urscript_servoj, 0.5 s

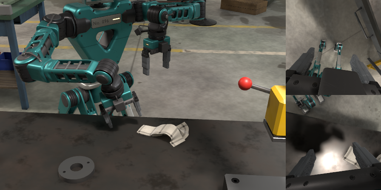R joints 77 46 -70 77 -81 92 -126, 519 -235 44, -9 36 -93, 42 86 29, 94. L joints 98 17 -85 97 99 -97 81, 409 9 121, 0 0 -100, 0 -100 0, 94. Torso joints 129. Camera 1272 -801 619, -67 58 -46, 65 76 0
servoj([1.3356, 0.7999, -1.2144, 1.3354, -1.4079, 1.6088, -2.1964]) # right
rq_move(0) # right
servoj([1.7187, 0.2902, -1.4787, 1.6852, 1.7272, -1.6870, 1.4107]) # left
rq_move(0) # left
set_torso([0.129])

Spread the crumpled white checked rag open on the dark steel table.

servoj([1.5806, 0.6142, -1.5057, 1.2056, -1.4670, 1.5857, -2.1443]) # right
servoj([1.7170, 0.2900, -1.4785, 1.6841, 1.7262, -1.6869, 1.4098]) # left
